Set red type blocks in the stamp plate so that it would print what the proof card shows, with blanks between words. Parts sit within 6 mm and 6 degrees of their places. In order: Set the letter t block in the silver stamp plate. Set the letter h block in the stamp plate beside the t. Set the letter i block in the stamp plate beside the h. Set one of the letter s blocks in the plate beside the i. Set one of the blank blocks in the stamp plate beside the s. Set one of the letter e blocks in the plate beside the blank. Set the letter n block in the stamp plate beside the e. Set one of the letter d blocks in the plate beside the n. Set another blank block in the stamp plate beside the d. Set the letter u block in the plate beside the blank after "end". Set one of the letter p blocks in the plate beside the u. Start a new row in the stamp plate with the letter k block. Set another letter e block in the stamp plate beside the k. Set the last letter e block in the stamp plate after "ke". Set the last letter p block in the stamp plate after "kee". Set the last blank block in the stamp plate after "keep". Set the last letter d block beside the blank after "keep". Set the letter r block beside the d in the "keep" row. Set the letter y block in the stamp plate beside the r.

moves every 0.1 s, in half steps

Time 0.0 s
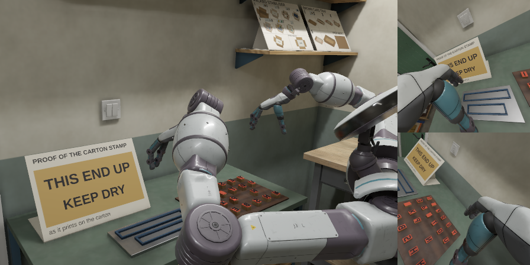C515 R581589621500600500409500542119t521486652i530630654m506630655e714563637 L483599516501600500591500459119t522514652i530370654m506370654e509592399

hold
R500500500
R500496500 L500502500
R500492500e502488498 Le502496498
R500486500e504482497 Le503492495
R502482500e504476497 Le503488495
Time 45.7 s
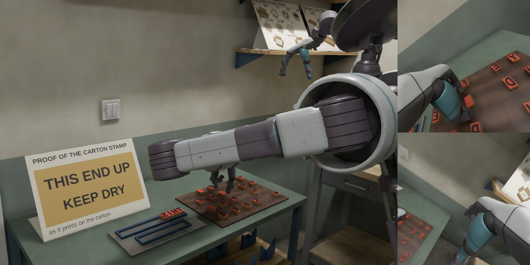C515 R610529639500600500433500574119t521486652i530630654m506630655e739484589 L532652597500600499574499432029t521476653i522408655m509445592e481582487

L498504500
hold
hold
hold
L505514503500498500500t500498500i500502500
L507526507500496500500t500495500i500505500
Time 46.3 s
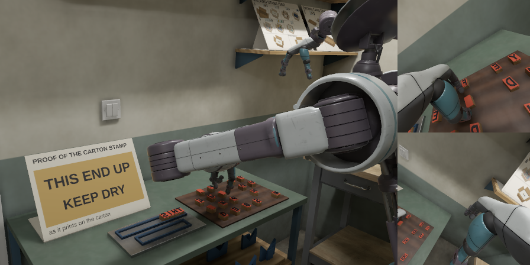C515 R610529639500600500433500574119t521486652i530630654m506630655e739484589 L532653598500600500574500433029t521476653i522408655m509445592e482583487

L509530504
L503520504t500496500i501505500
L500510500t500496500i501505500
Li501505500
Lt500496500i500505500
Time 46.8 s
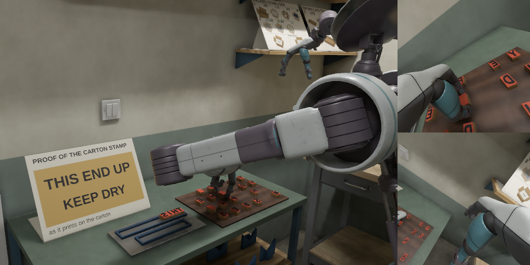C515 R610529639500600500433500574119t521486652i530630654m506630655e739484589 L533658598500600500575500434019t521470653i523416655m509445592e484586488

Lt500496500i500505500
Lt500499500i500502500
L498494500t500495499i501505499m500500499
L497480496t501491498i502509498m500501496
L488462488t501490497i502510497e484476489
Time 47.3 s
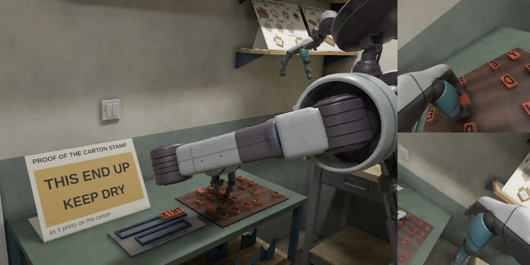C515 R610529639500600500433500574119t521486652i530630654m506630655e739484589 L533657598500600500575500434016t521468653i523418655m509446591e483586488

L472444473500502500500t501488497i502512497m500500496e472462469
L448440451t501489498m500500496e460456439
L427446429500504500500i501511498m500500496e451454408
L412460415m500500496e452456387
L407470410498504500500e457460376
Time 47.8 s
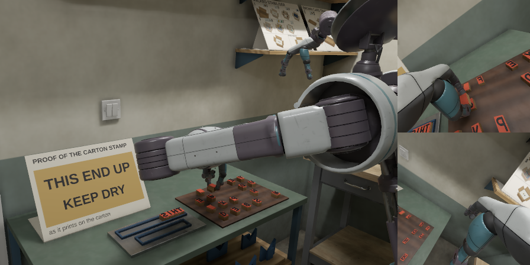C515 R610529639500600500433500574119t521486652i530630654m506630655e739484589 L519644585500600500573500432015t521468653i523418655m509446585e474575471

L405478410i501511497m500500496e467462370
L405488409500504498500e476464366
L405494409500504498500m500500497e484464365
L404500407m500499498e493468369
L405506409500502500500e500466374
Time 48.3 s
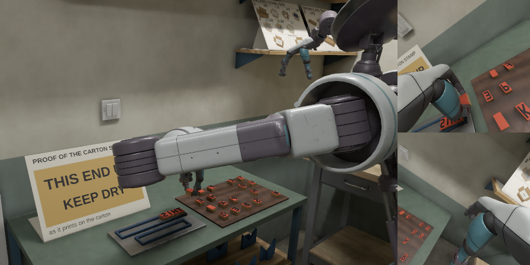C515 R610529639500600500433500574119t521486652i530630654m506630655e739484589 L495641562500600500571500430015t521468653i523419655m509446580e468566438

L405514409500504500500e507468378
L407518412500504500500e512470386
L412528415e517478397
L425534429500502500500e517484419
L445536448500504500500
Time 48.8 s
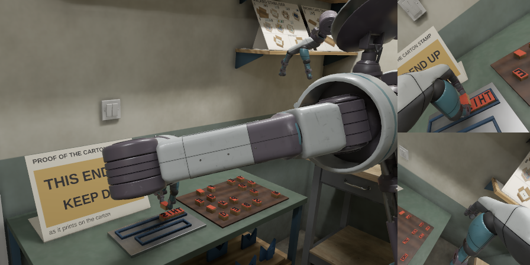C515 R610529639500600500433500574119t521486652i530630654m506630655e739484589 L473646541500600500570500428016t521468653i523419655m509445579e471560411

L468530470500504500500
L485522487500504500500
L495510497
L500504500
hold
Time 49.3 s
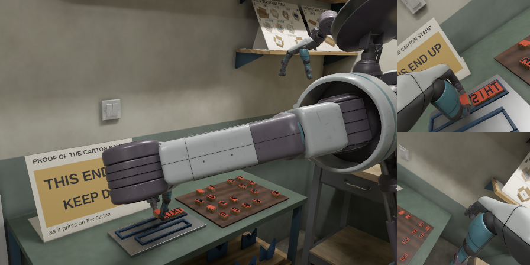C515 R610529639500600500433500574119t521486652i530630654m506630655e739484589 L469651537500600500567500426016t521468653i523419655m509445579e472560407

hold
hold
L500502502
L502506502
L502518502
L502526500
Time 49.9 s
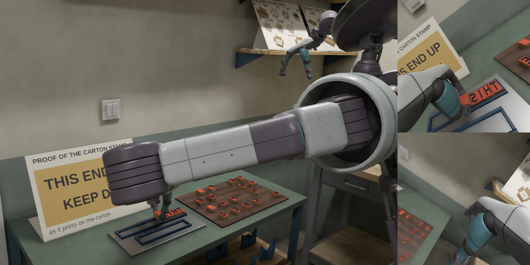C515 R610529639500600500433500574119t521486652i530630654m506630655e739484589 L469653537500600500568500426016t521468653i523419655m509445579e472561408

L500524500
L500512500
L502506502
L505504503
L505504503
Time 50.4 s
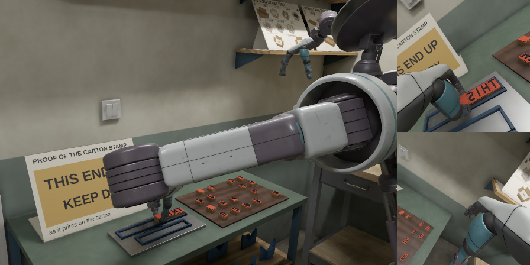C515 R610529639500600500433500574119t521486652i530630654m506630655e739484589 L469656537500600500568500426016t521468653i523418655m509445579e472563409

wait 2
Lt501494499i501506499
L502504500t501500500i500501500
Lt500501500i500499500
Lt500501500
L500500502t500501500i500499500
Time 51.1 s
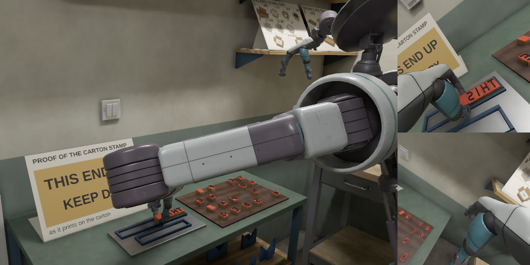C515 R610529639500600500433500574119t521486652i530630654m506630655e739484589 L470656537500600500568500426018t521469653i523417655m509445579e472563409

L500496502t500501500i500499500
L501486504t500505500i499495500m500500501
L505472507t501508500i499491500m500501506
L519454525m500500507
L535446544t501503500i500496500m500500507e487490539
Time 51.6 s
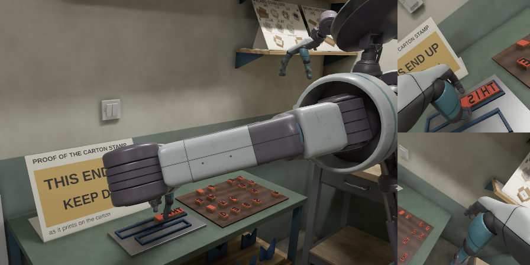C515 R610529639500600500433500574119t521486652i530630654m506630655e739484589 L471651539500600500568500426028t521476653i522408655m509446584e472562410

L557446574m500500507e482502573
L573456594m500500506e479510602
L584468608498498498500e483522623
L583478610e489524633
L585486612500498500500e498526637
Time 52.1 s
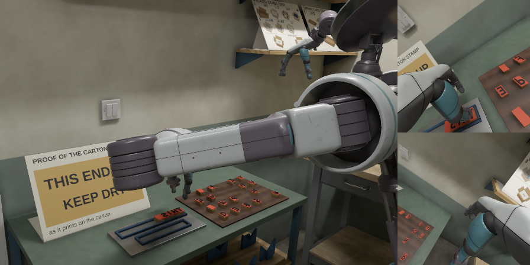C515 R610529639500600500433500574119t521486652i530630654m506630655e739484588 L488641562501600500568499427029t522476653i522408655m509445592e468565434

L587492609m500500501e505528640
L587494611e515526640
L587498609e523526640
L587502611e531524639
L587508609500498502500e541526635
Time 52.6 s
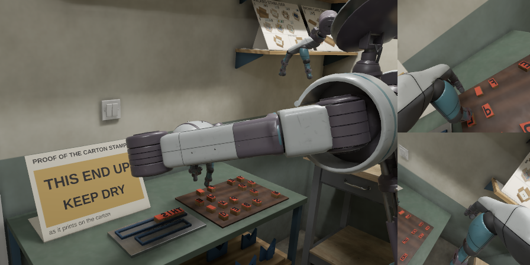C515 R610529639501600500433500574119t521486652i530630654m506630655e739484589 L510640589501600500569499427029t522476653i522408655m509445593e472571469

L585512610e548526631
L585512610e555522628
L586520608e563524622
L584522608502500500500e570524617
L579528603e572524606
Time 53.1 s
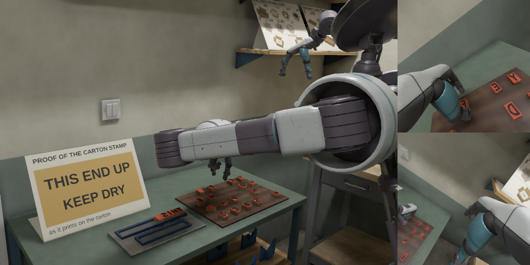C515 R610529639500600500433500574119t521486652i530630654m506630655e739484588 L531644617500600499569499428029t522476653i522408655m509445593e486577501

L573534590e571524592
L555534571502498502500e560522568
L536532548e545518544
L517528523
L505518507502500500500
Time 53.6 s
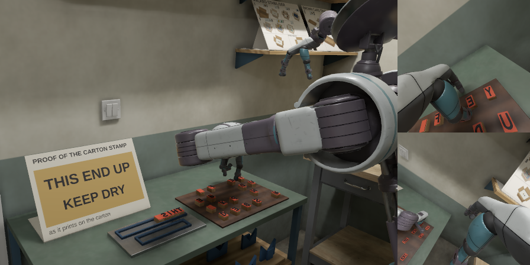C515 R610529639500600500433500574119t521486652i530630654m506630655e739484589 L544652633500600499570500429029t522476653i522408655m509445593e500582517

hold
hold
hold
hold
L507512503500498500500t499496500i500506500
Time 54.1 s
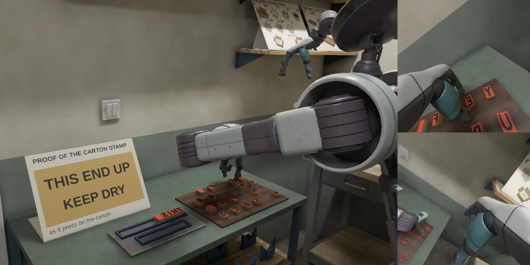C515 R610529639500600500433500574119t521486652i530630654m506630655e739484589 L544653633500600500570500429029t522476653i522408655m509445593e500582517

L513524506500496500500t500495500i501507500
L513528504t500495500i501507500
L505520503500498500500t500495500i501507500
L498510500t500496500i501507500
Lt500496500i501507500
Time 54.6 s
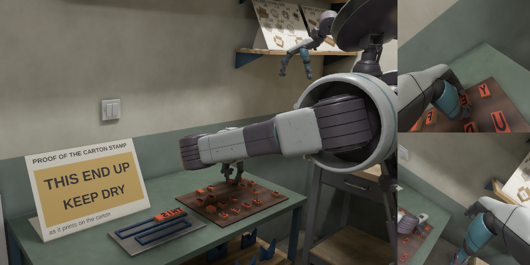C515 R610529639500600500433500574119t521486652i530630654m506630655e739484589 L546658634500600500572500430018t522470653i523417655m509445593e503585518

Lt500499499i500503499
Lt500495499i500506498m500500499
Lt501491498i501509497m500501496
L498492500t501488497i502511497
L497480496t501488498m500500496
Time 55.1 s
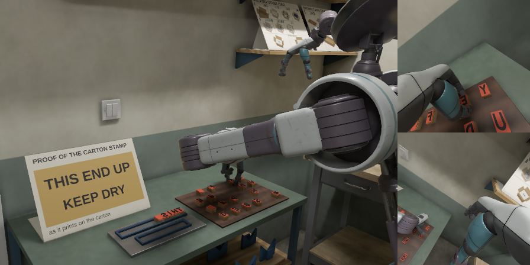C515 R610529639500600500433500574119t521486652i530630654m506630655e739484589 L546657634500600500572500430016t522469653i523420655m509446590e503585518

L487462484m500500496e477478488
L473450465m500500496e460470471
L452444442m500500496e441466446
L436448421500502500500e430470422
L422458405m500500496e424472405
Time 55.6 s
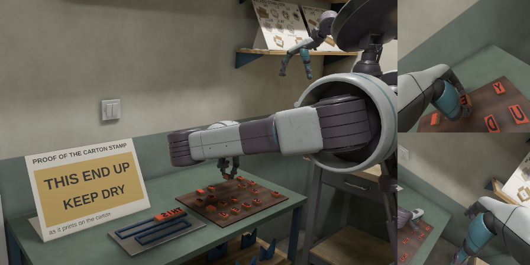C515 R610529639500600500433500574119t521486652i530630654m506630655e739484589 L538646623500600501571501430016t522469653i524420655m509446584e492579508

L417468398e426476392
L417478398498502498500m500500496e433478387
L415482398e441476383
L417488398e448476380
L417492396m500498499e454478377
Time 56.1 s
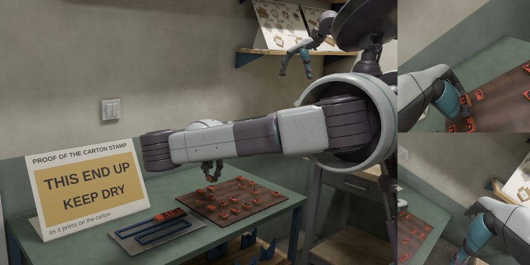C515 R610529639500600500433500574119t521486652i530630654m506630655e739484589 L517640598500600501570501429016t521469653i524420655m509446580e475573480

L417496396498502500500e461478373
L415498396e468476370
L415500396e476474368
L417504396e483474369
L417508396500502498500e491474369
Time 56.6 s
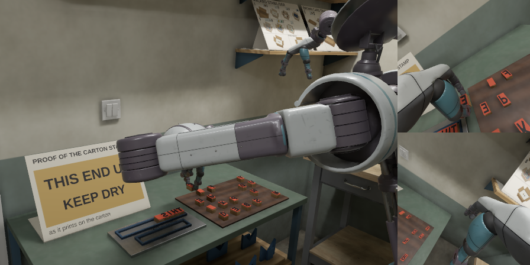C515 R610529639500600500433500574119t521486652i530630654m506630655e739484589 L496640572500600500570500428017t521469653i524420655m509444579e468567447

L417508398e499476372
L415510400e506472375
L417518398e512474382
L419522400498502500500e517474389
L422526405e519476399
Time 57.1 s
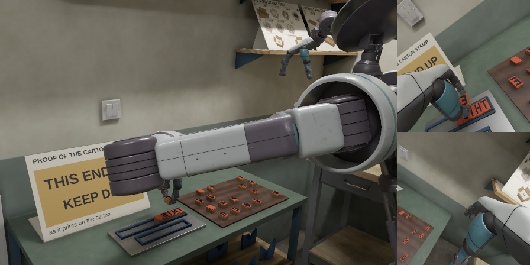C515 R610529639500600500433500574119t521486652i530630654m506630655e739484589 L475643547500600500569500427017t521469653i524420655m509444579e470561417

L433528419
L451534438
L470528463500502500500
L485518485
L495510497
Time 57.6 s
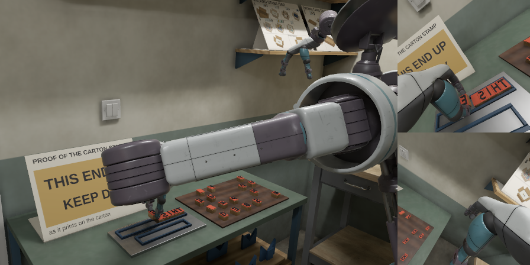C515 R610529639500600500433500574119t521486652i530630654m506630655e739484589 L464650533500600500568500426017t521469653i524420655m509444579e473559403

hold
hold
Lt502489498
hold
hold
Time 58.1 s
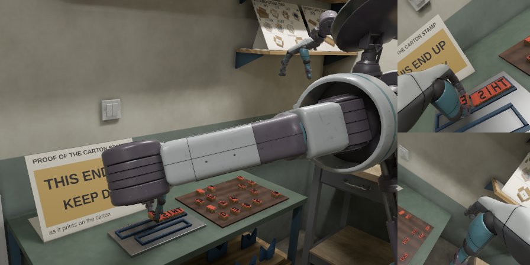C515 R610529639500600500433500574119t521486652i530630654m506630655e739484589 L464650533500600500568500426017t522469653i524420655m509444579e473559404

L502504502500496500500
L502508502500494500500
L502520502
L500526500500498500500
L502526498
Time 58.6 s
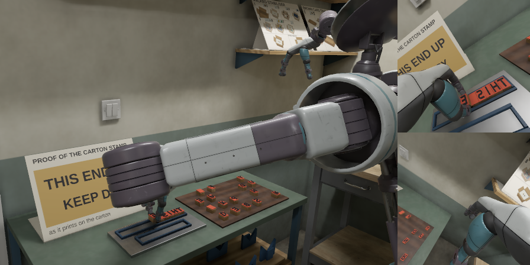C515 R610529639500600500433500574119t521486652i530630654m506630655e739484589 L465654533500600499570500428017t522469653i524420655m509444579e473561405

L500514500
L500508502
L505508503
hold
hold
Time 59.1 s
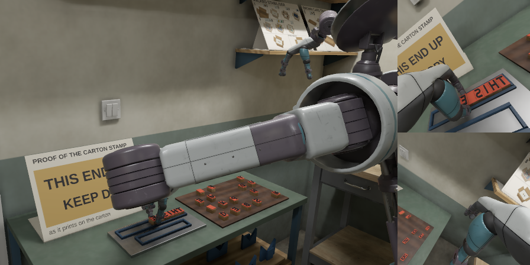C515 R610529639500600500433500574119t521486652i530630654m506630655e739484589 L465656534500600500570500429017t522469653i524420655m509444579e473562406

hold
Lt501494499i500505499
L502506502t500499500i500500501
Lt500501500i500499500
hold
L502500500t500501500i500500499
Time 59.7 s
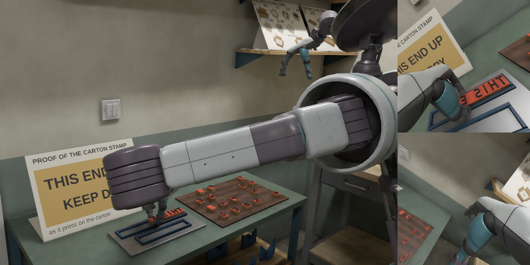C515 R610529639500600500433500574119t521486652i530630654m506630655e739484589 L465656534500600500570500428019t521470653i523418655m509444579e473562406

L502498500t500501500i500499500
L502486502t501505500i500495500m500500501
L507470507t501508500i499490500m500501506
L526454519t501506500m500500507e494484509
L549446533500502500500t500502500i499495500m500500507e490490524
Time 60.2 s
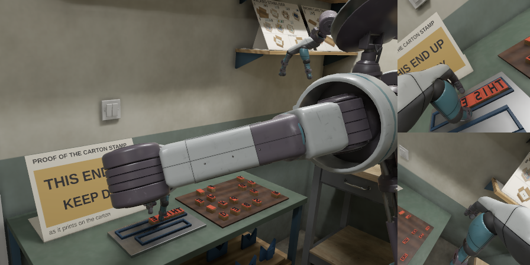C515 R610529639500600500433500574119t521486652i530630654m506630655e739484589 L467651535500600500570500429030t522477653i522409655m509445584e473561406

L578446556500504500500m499500507e484498554
L602456572m499501506e480514577
L616466583500504500500m500501505e481524601
L618476585500504500500m500500502e486530615
L618486585498504500500m500500502e490532624
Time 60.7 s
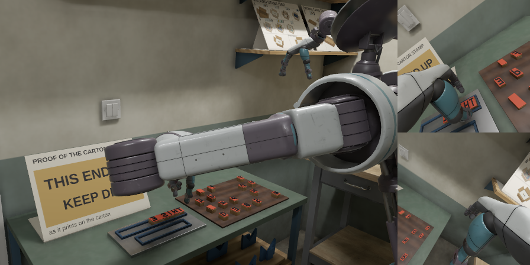C515 R610529639500600500433500574119t521486652i530630654m506630655e739484589 L491641552500600500568500427030t522477653i522407655m509445592e469564425

L620492585498504500500e497536633
L621496586500504500500e506538637
L621500586500504500500e515538640
L618504585e524538642
L620508585500504500500e534538642
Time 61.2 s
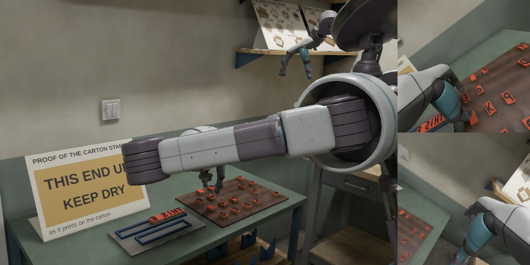C515 R610529639501600500433500574119t521486652i530630654m506630655e739484589 L521640574500600500566500425030t522477653i522407655m508445593e471573460

L620512585e544538640
L618514585500504500500e553536636
L618520583500504500500e562538632
L618524581e569536625
L611528578502504500500e571534613
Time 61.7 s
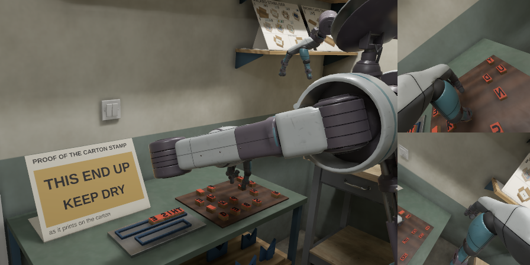C515 R610529639501600500433500574119t521486652i530630654m506630655e739484589 L551644594500600499564499423030t522477653i522407655m508445593e484582493

L597530571e569530594
L573534553502504500500
L550532535
L526526517500504500500
L509516506502504500500
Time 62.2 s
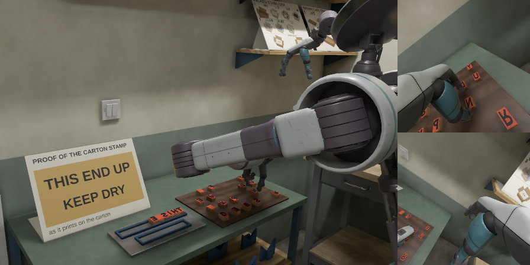C515 R610529639500600500433500574119t521486652i530630654m506630655e739484589 L569652607500600499561499421030t522477653i522407655m508445593e497589509

L500506502
hold
L500500500500500500500
hold
hold
